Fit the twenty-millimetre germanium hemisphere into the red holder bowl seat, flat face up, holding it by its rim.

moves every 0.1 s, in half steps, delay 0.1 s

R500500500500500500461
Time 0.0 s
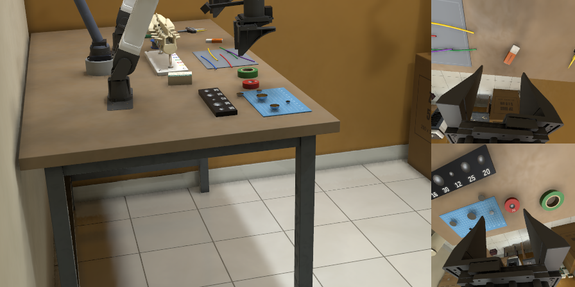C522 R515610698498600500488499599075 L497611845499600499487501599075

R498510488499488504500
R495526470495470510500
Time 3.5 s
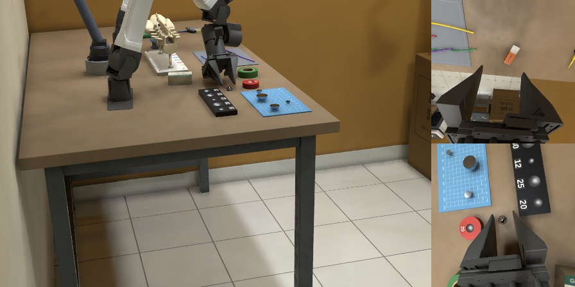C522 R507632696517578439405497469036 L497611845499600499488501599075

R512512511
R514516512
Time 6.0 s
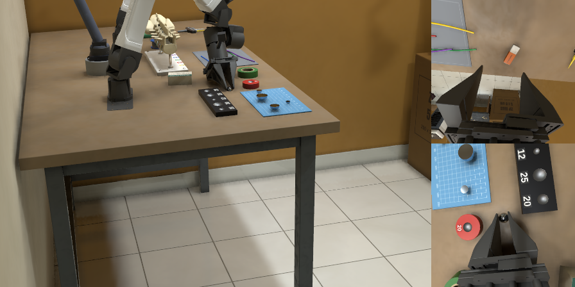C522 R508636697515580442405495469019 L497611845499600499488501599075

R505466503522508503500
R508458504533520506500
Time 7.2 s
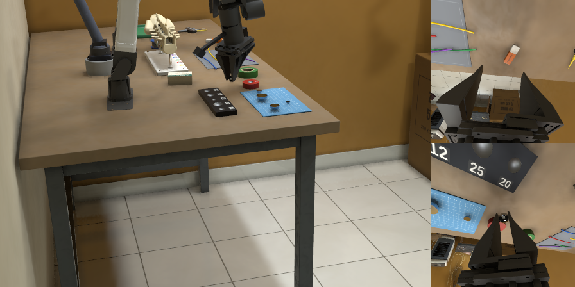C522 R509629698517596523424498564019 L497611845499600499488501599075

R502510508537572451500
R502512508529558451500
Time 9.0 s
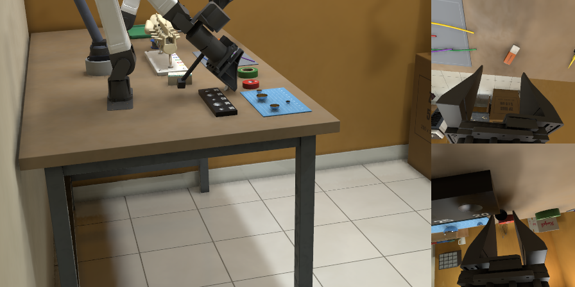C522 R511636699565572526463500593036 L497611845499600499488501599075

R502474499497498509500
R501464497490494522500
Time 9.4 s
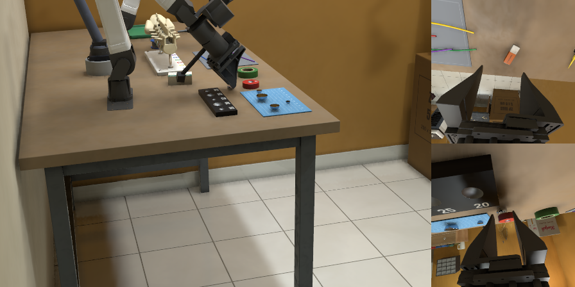C522 R511633699558578525461499592036 L497611845499600499488501599075

R490470495469460560500
R489478493462444565500
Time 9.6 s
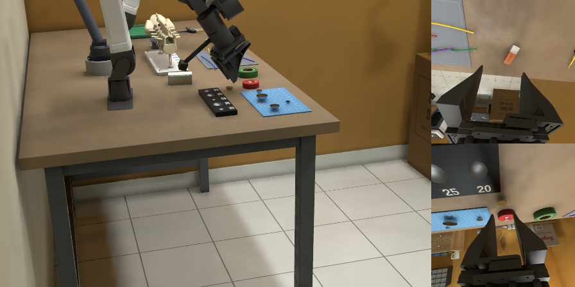C522 R510629699544587523455500589036 L497611845499600499488501599075

R489482491455432565500
R491490492451426557500
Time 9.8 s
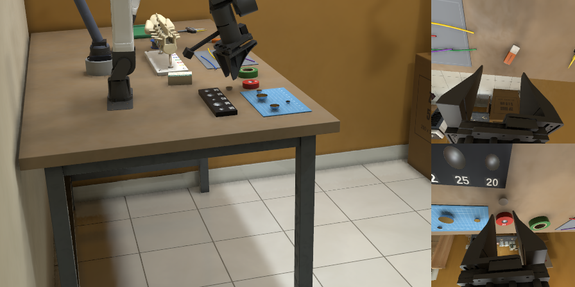C522 R509627698523596518441499581036 L497611845499600499488501599075

R493496492449426552500
R496504495451434543500
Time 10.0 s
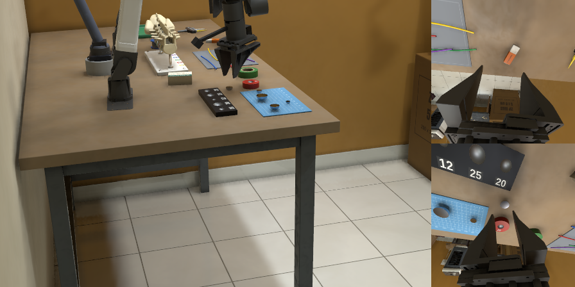C522 R508627697504600507425499566036 L497611845499600499488501599075

R501508496454442533500
R502512499463456522500
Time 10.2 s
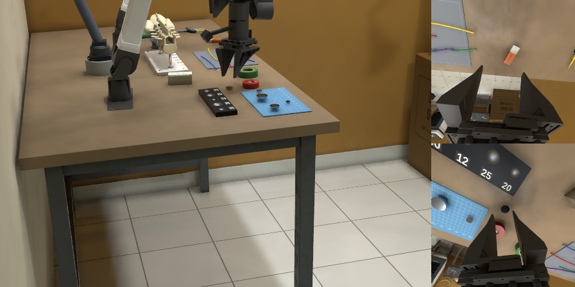C522 R508627697492599492414497551036 L497611845499600499488501599075

R504512499473470515500
R503510501483484507500
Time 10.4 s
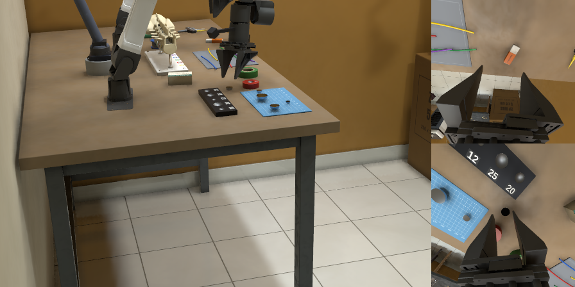C522 R508628696487597480409496540036 L497611845499600499488501599075

hold
R503502501496496501500
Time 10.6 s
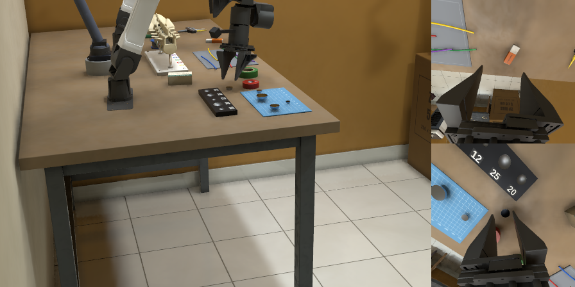C522 R508629696486596476407496537036 L497611845499600499487501599075

hold
R503504501
R499518503501500502500
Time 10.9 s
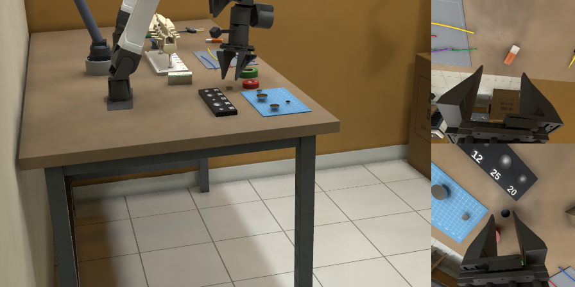C522 R508629696487596475407497537036 L497611845499600499488501599075

R494530506503502501500
R492538507
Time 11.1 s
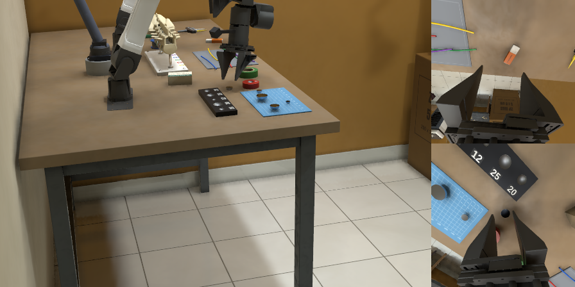C522 R508629696486596475407496537036 L497611845499600499488501599075

R491538505
R493532504
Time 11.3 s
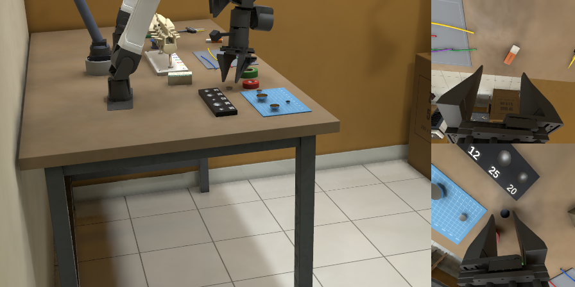C522 R508631697487596476407497537036 L497611845499600499487501599075

R493526504
hold
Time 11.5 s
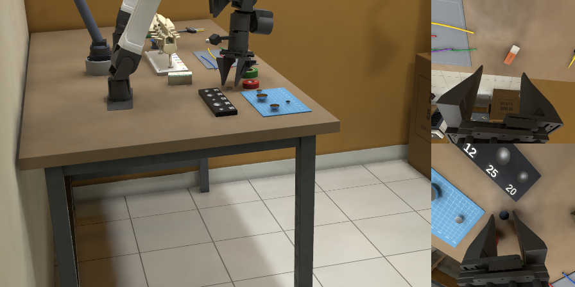C522 R507634697487596476407496537036 L497611845499600499488501599075

hold
hold
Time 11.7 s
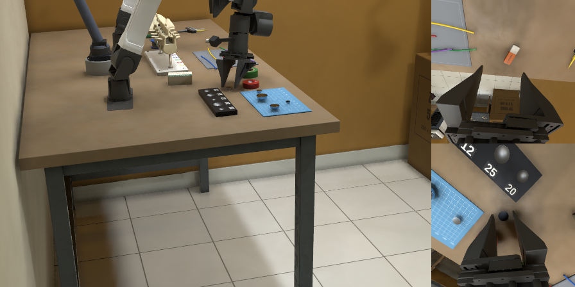C522 R507635697487596476407496537036 L497611845499600499488501599075

R498506501500500500489
R502502499500500500481
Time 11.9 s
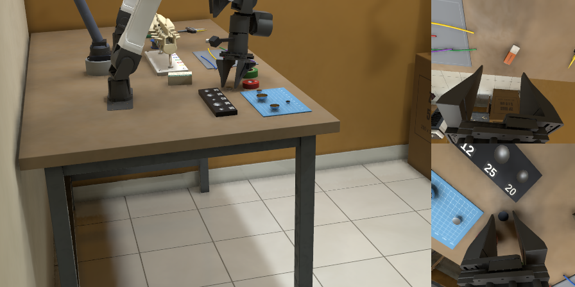C522 R507635697487596476407496537036 L497611845499600499488501599075

R500500500
R500500500500500500496
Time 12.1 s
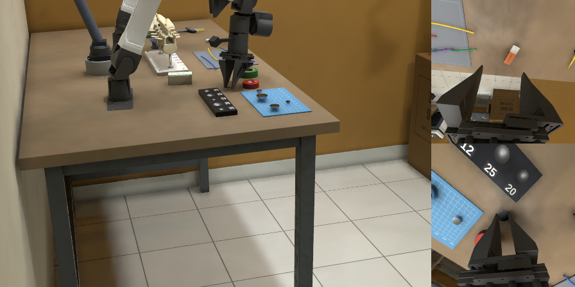C522 R507635697487596476407497537019 L497611845499600499488501599075

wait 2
R504468501499498498500
R513438502499496496500
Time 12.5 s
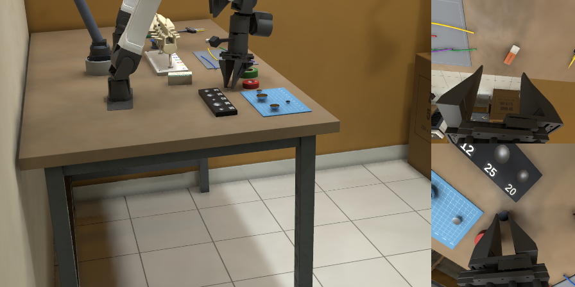C522 R507635697487596476407497537019 L497611845499600499488501599075

R543432511499494496500
R574448521499494496500
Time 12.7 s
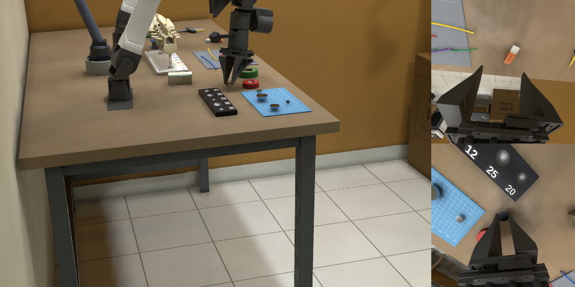C522 R508630697486596475407496536019 L497611845499600499487501599075

R584474528499494496500
R574502527498494501500
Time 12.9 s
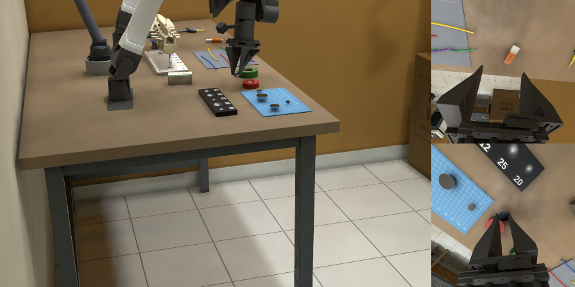C522 R515625699490596476406499535019 L497611845499600499488501599075

R545522517497494503500
R522530510497494503500
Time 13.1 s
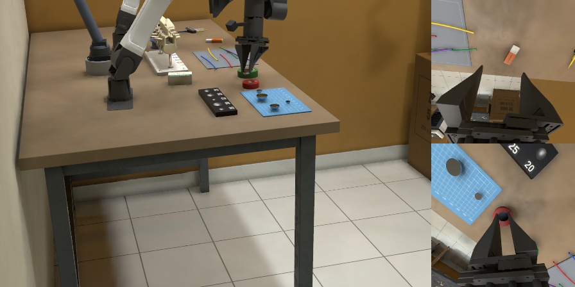C522 R521625702490597476406499534019 L497611845499600499487501599075

R508522504
hold
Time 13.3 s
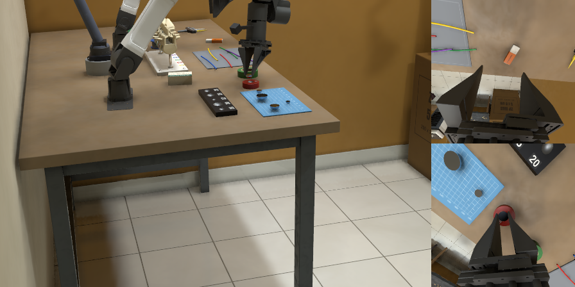C522 R522628702489596475406498533019 L497611845499600499487501599075

hold
R503506501
R503508503
R507510508499498498500
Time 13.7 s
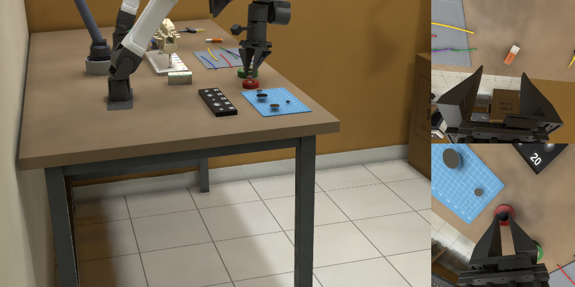C522 R522628702490596475406498533019 L497611845499600499488501599075

R511514513501500497500
R511516513
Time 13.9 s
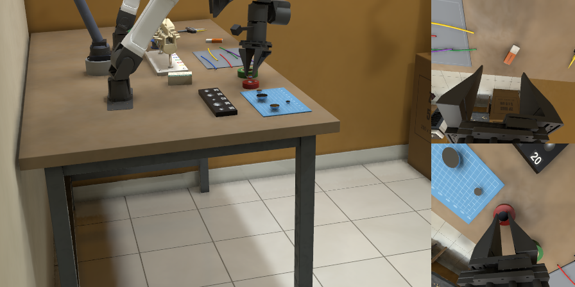C522 R522628703490596475405498532019 L497611845499600499488501599075

R508518512502502499500
R502518508501500502500
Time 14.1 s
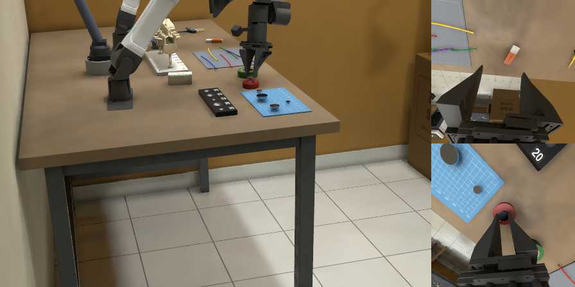C522 R523629704490596475405499533019 L497611845499600499488501599075

R497520505501500502500
R495518504
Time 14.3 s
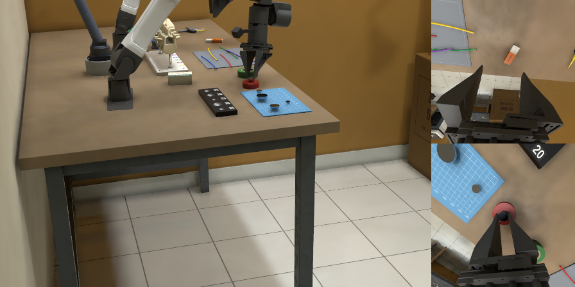C522 R523631704490596476406498533019 L497611845499600499487501599075

R495520504
R493520504
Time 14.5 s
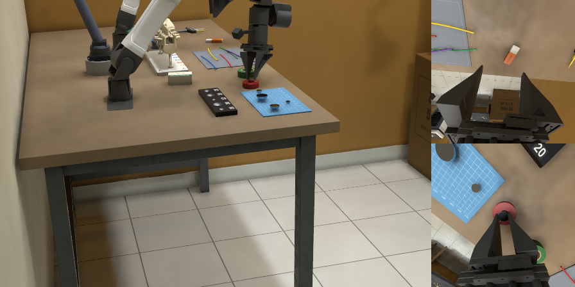C522 R523631704490597476406499533019 L497611845499600499488501599075

R495518504
hold
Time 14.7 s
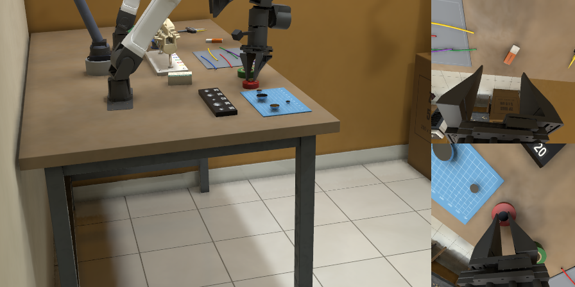C522 R523632704490596476405499533019 L497611845499600499488501599075

hold
R496508501501500502510
R498502501500500500521
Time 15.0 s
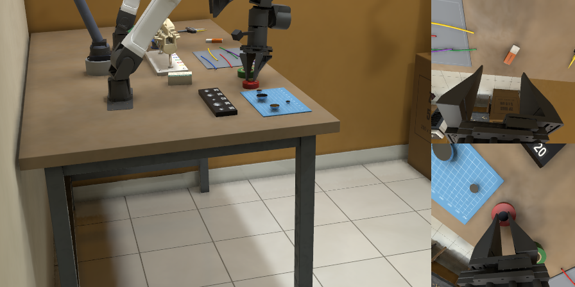C522 R523632704490596476405499533019 L497611845499600499488501599075

R501500502
R500498500502500499535
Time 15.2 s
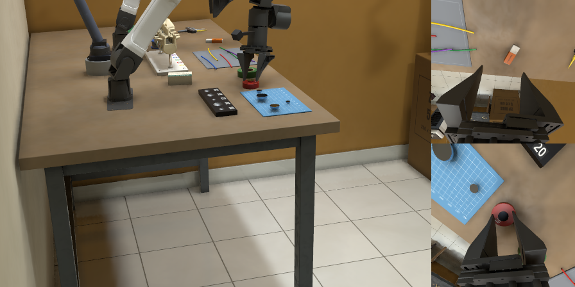C522 R523632704490596475405499533040 L497611845499600499487501599075

R501476502506500498500
R501450502511500496500
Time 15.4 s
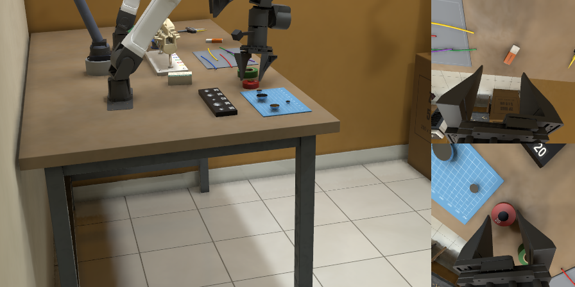C522 R523632704490596475406499533063 L497611845499600499488501599075

R498420492517500493500
R497402478520500490500
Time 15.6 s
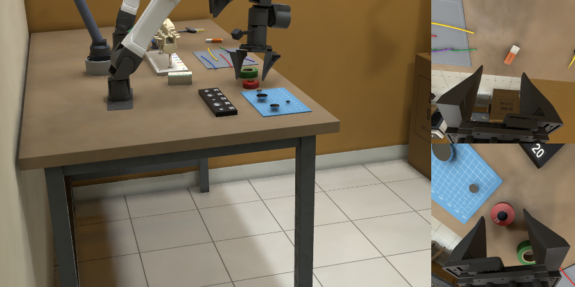C522 R522630704489597477406497533075 L497611845499600499487501599075

R496406468519500488500
R493424464518500490500
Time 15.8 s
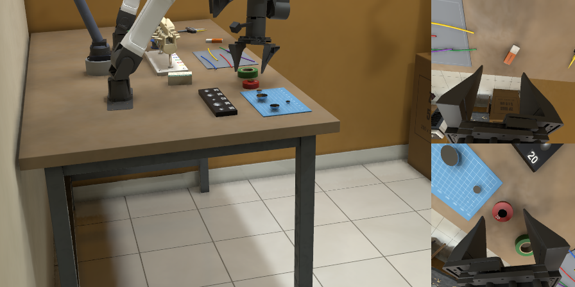C522 R522623702491598482406497533075 L497611845499600499487501599075

R493446473518500492500
R492464482517500493500
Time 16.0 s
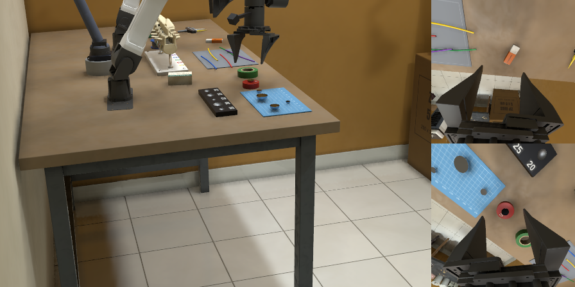C522 R522617699494599487406499533075 L497611845499600499488501599075

R492478488511500496500
hold
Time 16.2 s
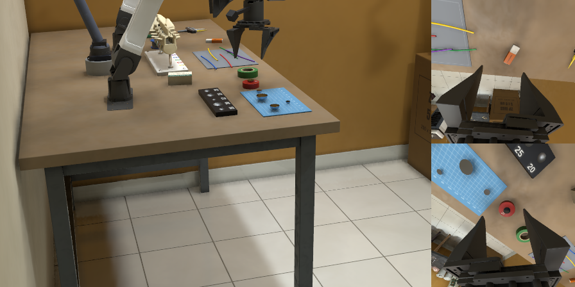C522 R522614698496600492406499533075 L497611845499600499488501599075

hold
hold
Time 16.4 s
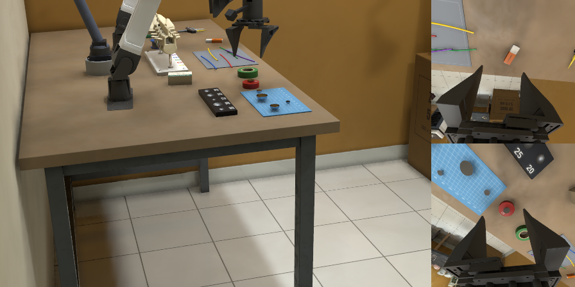C522 R521613697497600494406499533075 L497611845499600499488501599075

hold
hold
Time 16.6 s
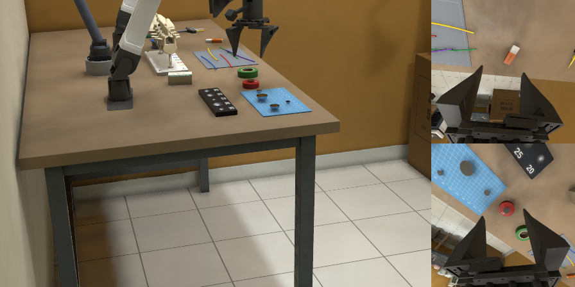C522 R521613697497600494406499533075 L497611845499600499488501599075

hold
hold
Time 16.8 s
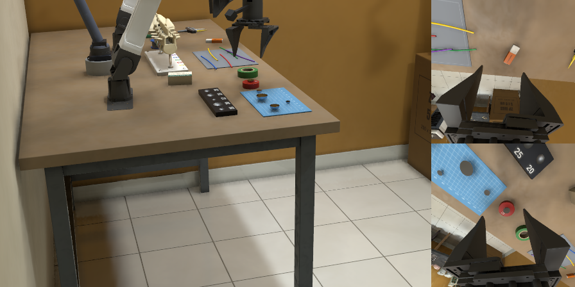C522 R521613697497600494406499533075 L497611845499600499488501599075

hold
hold
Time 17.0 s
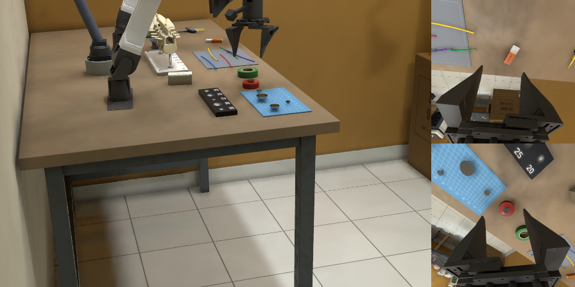C522 R521613697497600494406499533075 L497611845499600499488501599075

hold
hold
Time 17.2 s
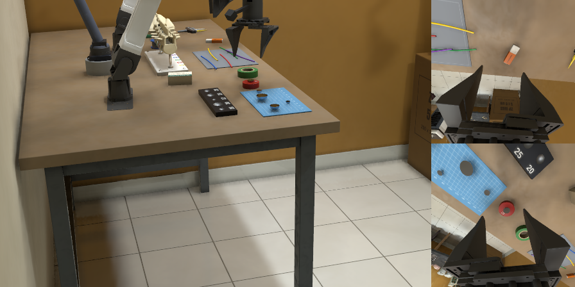C522 R521613697497600494406499533075 L497611845499600499488501599075

done
